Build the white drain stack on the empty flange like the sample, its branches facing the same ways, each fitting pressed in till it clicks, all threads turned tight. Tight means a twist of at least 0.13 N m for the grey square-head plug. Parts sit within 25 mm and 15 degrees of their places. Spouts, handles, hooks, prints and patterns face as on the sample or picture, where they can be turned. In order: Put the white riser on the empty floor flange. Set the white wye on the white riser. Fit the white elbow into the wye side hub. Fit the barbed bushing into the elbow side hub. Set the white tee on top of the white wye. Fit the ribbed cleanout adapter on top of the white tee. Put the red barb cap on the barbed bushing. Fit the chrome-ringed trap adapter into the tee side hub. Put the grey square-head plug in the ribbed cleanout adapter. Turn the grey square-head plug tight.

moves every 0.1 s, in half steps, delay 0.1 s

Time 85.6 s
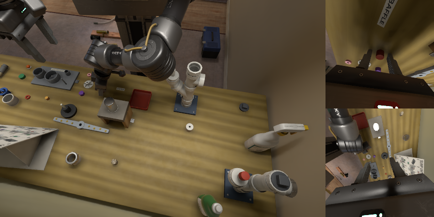C563 R423582333500600500479500402056e366497356 L422678364466594499502500400043e494589332

hold
L500500500500500500466
hold
hold
hold
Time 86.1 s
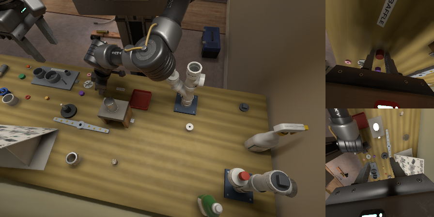C563 R423581333500600500479500402056e366497356 L422677364466594499502500400023e494589332

hold
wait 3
L500488500
L502474501
L510450498500504500500
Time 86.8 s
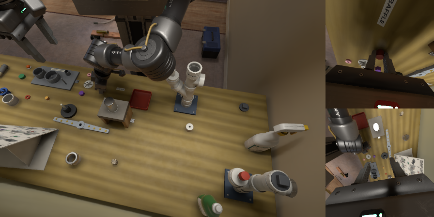C563 R423582333500600500479500402056e366497356 L422677364466594499502500400021e494588332

L521434497501510498500
L544418493499520497500
L565414490500528496500e550414467
L580416486500532496500
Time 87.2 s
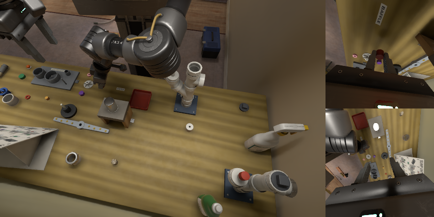C563 R423582333500600500479500402056e366497356 L426665363467594501496500400021e497579328

L586420484500532496500
L589424486499530497500
L592426485499530497500
L592428485501530498500
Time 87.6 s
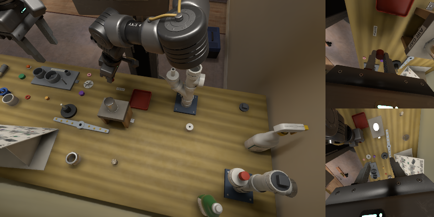C563 R423582333500600500479500402056e366497356 L444647360470595507473499404021e511563323

L595430484501532498500
L596432483501532498500e611432506
L596434483503530499500e613434516
L597434484503530499500
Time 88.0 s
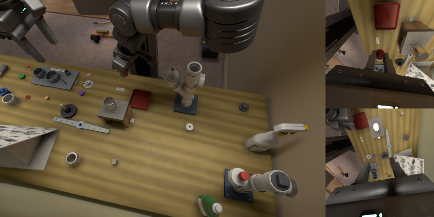C563 R423582333500600500479500402056e366497356 L461635357472595513455499410021e532550322

L599438484503530499500
L602438484503532499500
L600442483502532501500
L603446482502532501500
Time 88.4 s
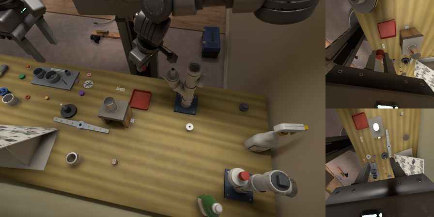C563 R423582333500600500479500402056e366497356 L482621353476595520436500423021e555540328

L605450481502532501500
L600462483504530502500e587474559
L588476485504528502500
L561496490504522502500
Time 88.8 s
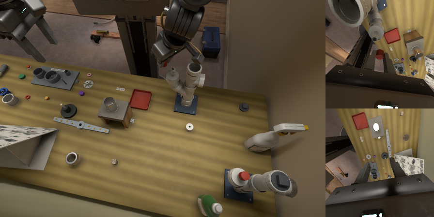C563 R423582333500600500479500402056e366497356 L500613350479595525423500436021e575534339

L535510493502516501500
L513514497
hold
hold
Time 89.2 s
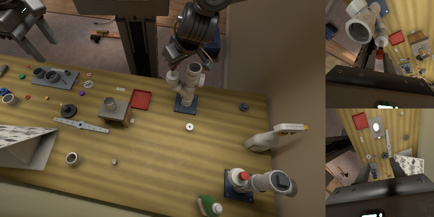C563 R423582333500600500479500402056e366497356 L509613349481594529416500446021e581534343

L500500500
hold
hold
hold
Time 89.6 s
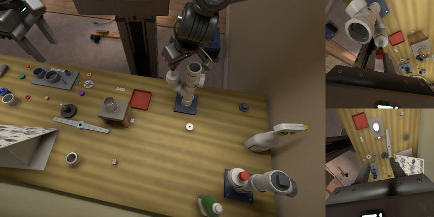C563 R423581333500600500479500402056e366497356 L509613349482594529416500446021e581534343

L499508502
L498516504
L498520504
L497520501
L500520500
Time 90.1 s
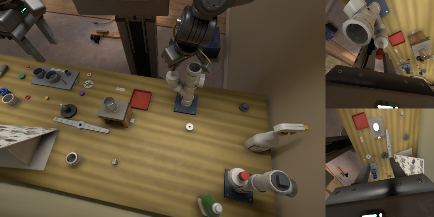C563 R423581333500600500479500402056e366497356 L509615349482594529416500446021e581536342

L500518500
L500512500
hold
hold
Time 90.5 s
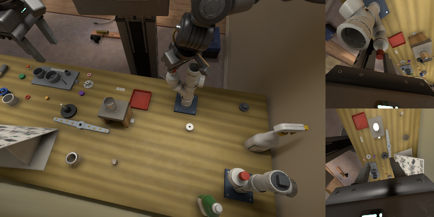C563 R423582333500600500479500402056e366497356 L508619349481594529416500446021e580538341

hold
L500508500
L500516500
L499520502
L499520502
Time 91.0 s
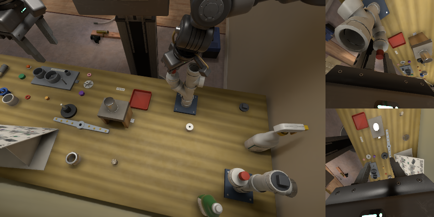C563 R423581333500600500479500402056e366497356 L508621349482594529416500446021e580540341

L501524503500500500500
L501526503
hold
hold
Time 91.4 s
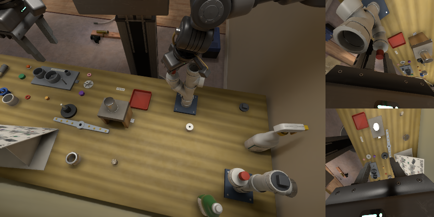C563 R423581333500600500479500402056e366497356 L508621349481594529416500446021e580540341

L501518503
L502512501
L502506501
L502502501
hold
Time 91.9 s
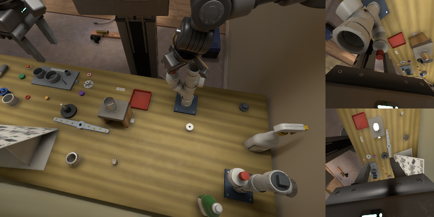C563 R423582333500600500479500402056e366497356 L508621349481594529416500446021e581540341

L500502500
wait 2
L500502500500502500540
L500502500500502500540
L500502500498500499540
